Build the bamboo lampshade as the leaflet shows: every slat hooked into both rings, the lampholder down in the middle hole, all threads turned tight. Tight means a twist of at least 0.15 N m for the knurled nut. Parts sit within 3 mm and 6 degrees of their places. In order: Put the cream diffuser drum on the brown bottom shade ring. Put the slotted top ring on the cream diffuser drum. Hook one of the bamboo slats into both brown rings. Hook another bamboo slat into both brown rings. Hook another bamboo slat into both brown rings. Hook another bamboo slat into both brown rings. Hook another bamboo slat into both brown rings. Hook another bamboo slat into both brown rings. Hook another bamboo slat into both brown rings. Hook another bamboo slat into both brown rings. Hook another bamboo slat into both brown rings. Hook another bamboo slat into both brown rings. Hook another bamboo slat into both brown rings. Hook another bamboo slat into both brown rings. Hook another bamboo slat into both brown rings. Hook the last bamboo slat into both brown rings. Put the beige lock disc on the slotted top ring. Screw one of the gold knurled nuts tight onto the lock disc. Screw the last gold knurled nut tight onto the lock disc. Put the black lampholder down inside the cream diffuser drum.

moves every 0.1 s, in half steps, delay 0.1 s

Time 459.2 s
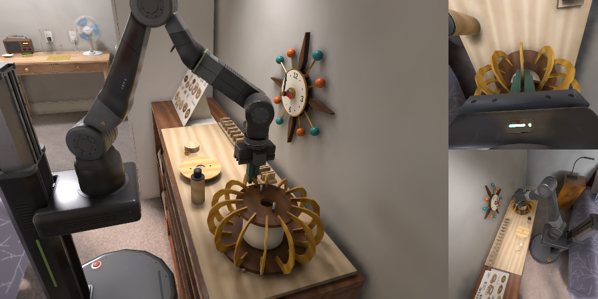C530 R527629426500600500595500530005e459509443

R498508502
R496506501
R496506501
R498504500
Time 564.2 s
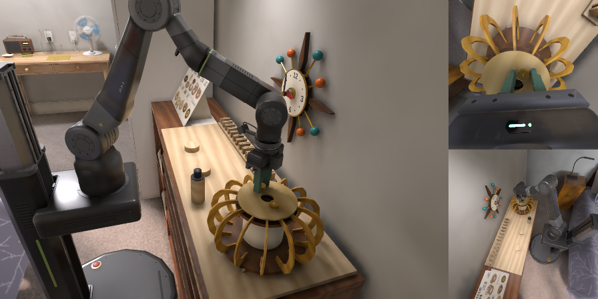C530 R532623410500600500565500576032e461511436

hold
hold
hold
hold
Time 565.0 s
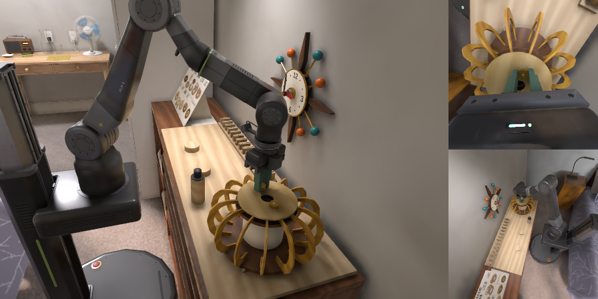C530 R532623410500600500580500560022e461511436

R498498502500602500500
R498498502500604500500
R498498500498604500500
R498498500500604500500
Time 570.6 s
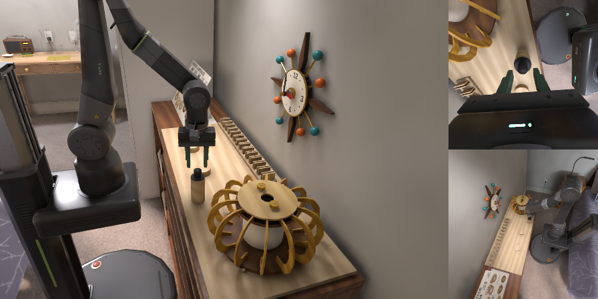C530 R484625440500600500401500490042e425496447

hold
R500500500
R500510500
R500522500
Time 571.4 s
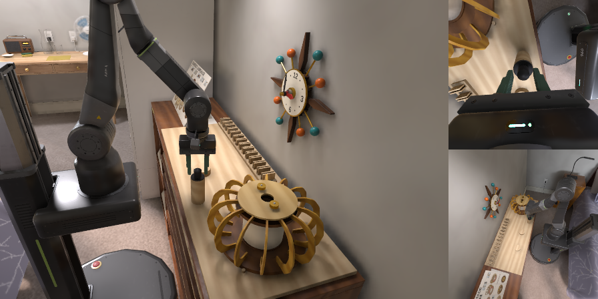C530 R484633441499600500401499490042e432498448

R500508500
hold
hold
R498500500500500498460
R498500500500500498460
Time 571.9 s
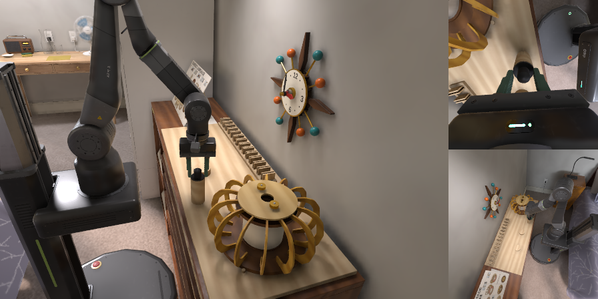C530 R484635441500600500401500490042e434499449

R498498500500500500460
R498498500500500500465
hold
hold
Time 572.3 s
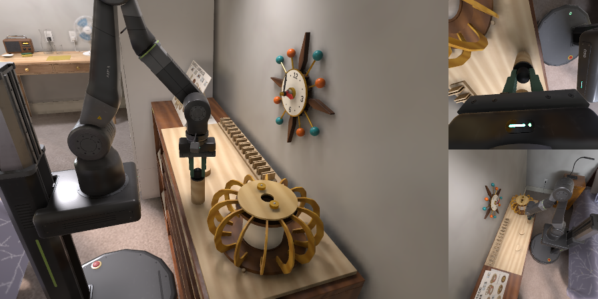C530 R484635440500600500401500490025e434499449

hold
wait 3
R500480500
R500460500
R498436500
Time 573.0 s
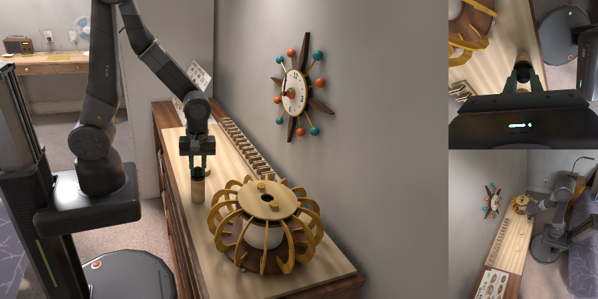C530 R484631440500600500401500490025e430497448

R498420502
R498412502
R500414500
R505426497
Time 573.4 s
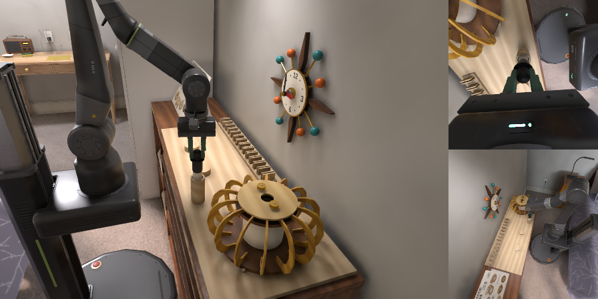C530 R484613441501600500401501490025e413494445

R509436494
R526444481
R548448465
R569448451
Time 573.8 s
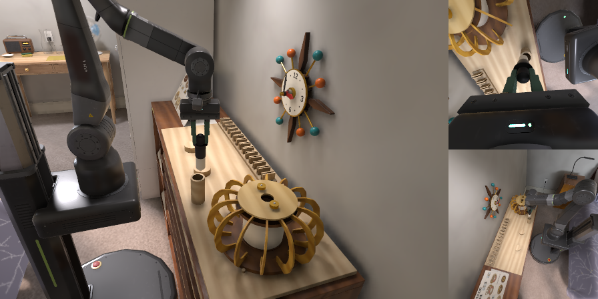C530 R488601437501600500401501490025e409494444

R582448439
R587454432
R590462428
R592472427
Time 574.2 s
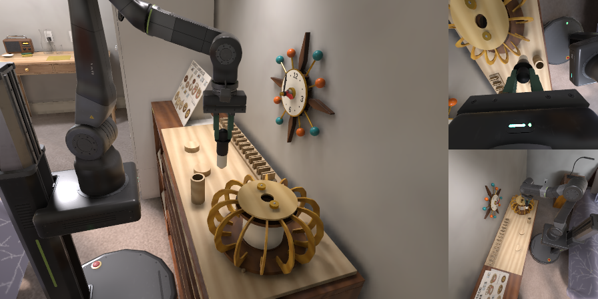C530 R506590424500600501401500490025e421495443

R593480425
R586488428
R579492434
R562498447
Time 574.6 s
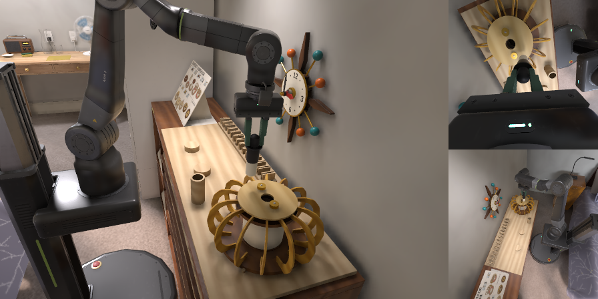C530 R528587406500600500401500490025e444502437

R544506462
R525522478
R512538490
R502538498
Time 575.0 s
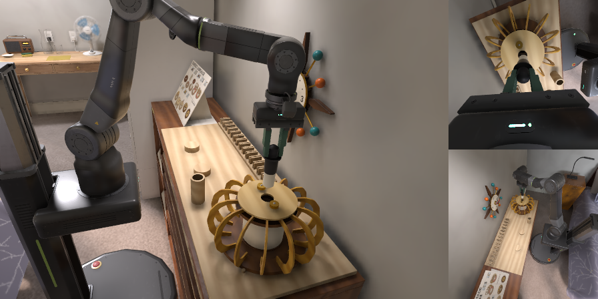C530 R535590400500600500401500490025e451506434

R498526502
R496512501
hold
hold
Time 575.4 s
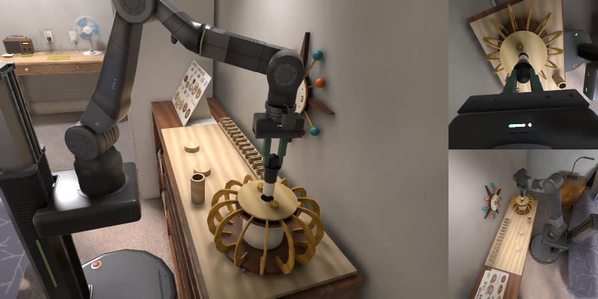C530 R535596400500600500401500490025e454507433

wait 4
R495496503
hold
hold
hold
R498500502
R498506502
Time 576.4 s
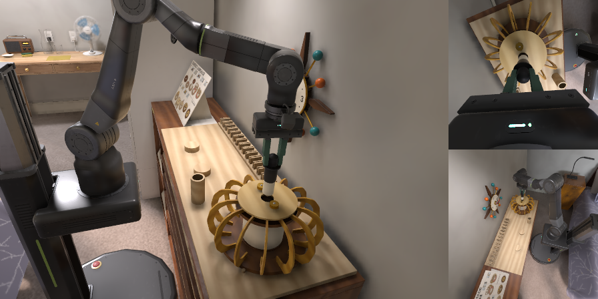C530 R535595400500600500401500490025e453507433

R498508502
R498510502
R498510502
R498510502
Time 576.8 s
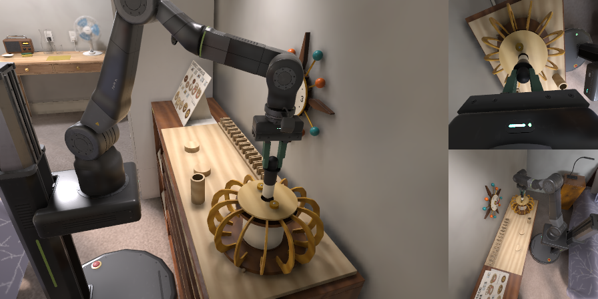C530 R535598400500600500401500490025e454507433

R496508501
R496508501
R498508502
R498508502
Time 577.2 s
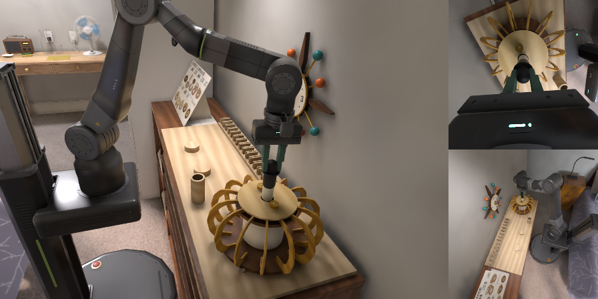C530 R535600400500600500401500490025e455507433

R498508502
R498510502
R496510501
R496508501
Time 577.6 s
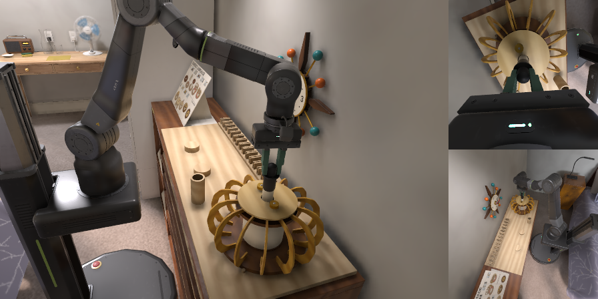C530 R535603400500600500401500490025e456508433

R498508502
R498510502
R498510502
R498508502
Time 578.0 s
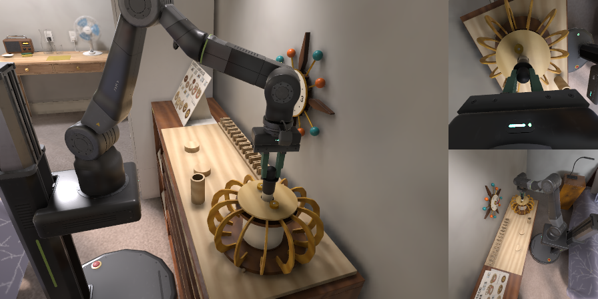C530 R535605400500600500401500490025e456508433

R498508502
R498510502
R498510502
R496508501
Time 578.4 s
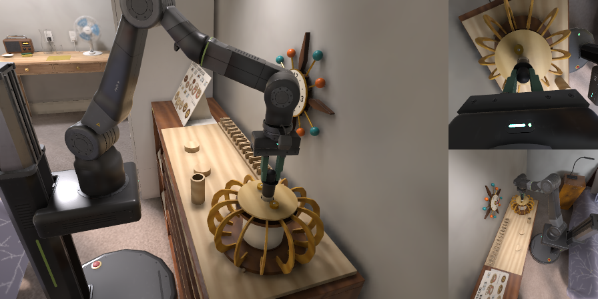C530 R535608400500600500401500490025e457509433

R496508501
R498508502
R498508500
R498508500
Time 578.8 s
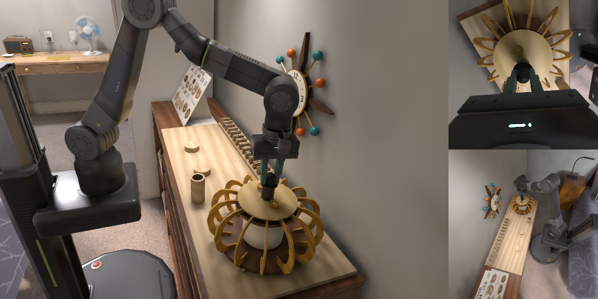C530 R535610400500600500401500490025e458510432

R498510502
R498510502
R496508501
R496508501
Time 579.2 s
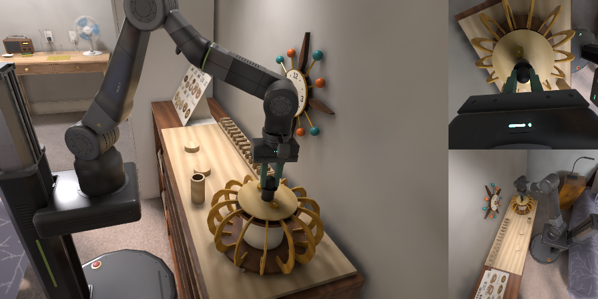C530 R535613400500600500401500490025e460510432

R498510502
R498510502
R498510502
R496508501
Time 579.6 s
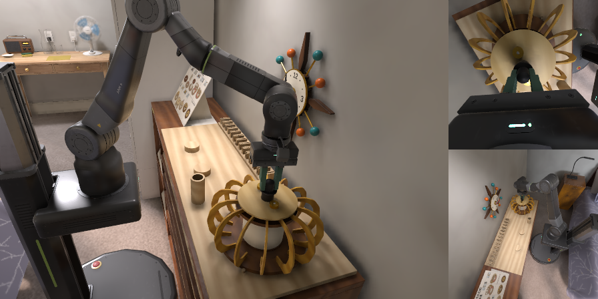C530 R535616400500600500401500490025e461511432

R498508502
R498508502
R498508502
R498508502
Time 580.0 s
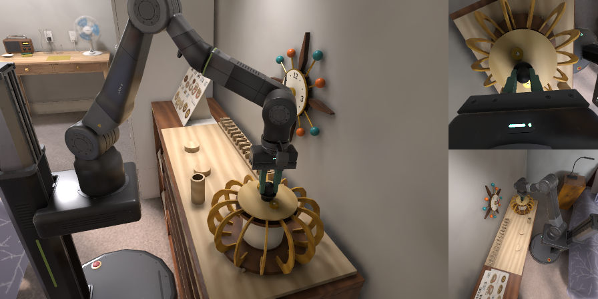C530 R535618400500600500401500490025e461512432

R498510502
R496510501
R496510501
R498508502
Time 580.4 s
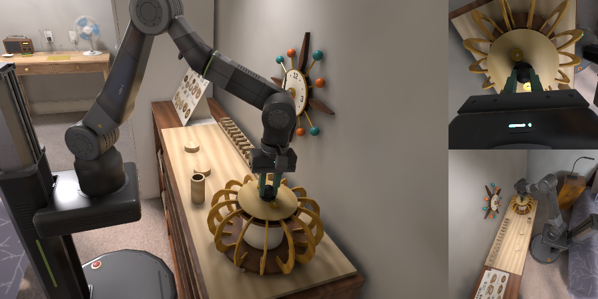C530 R535620400500600500401500490025e462512432

R498508502
R498506502
R496504501
R496506501
R498498502
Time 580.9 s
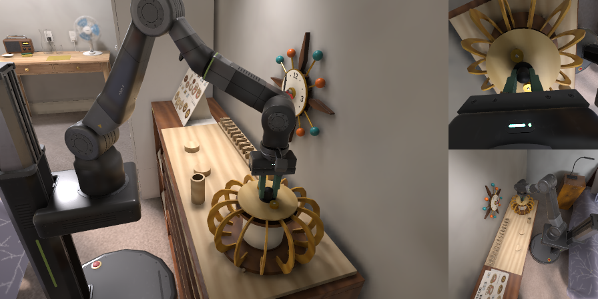C530 R535622400500600500401500490025e463513431

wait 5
R496498501500500500517
hold
hold
hold
R498496500
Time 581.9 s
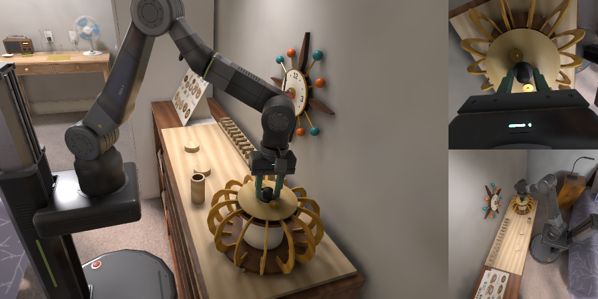C530 R535622400500600500401500490042e463513431

R498482500
R498464502
R494436507
R489414514500500500518
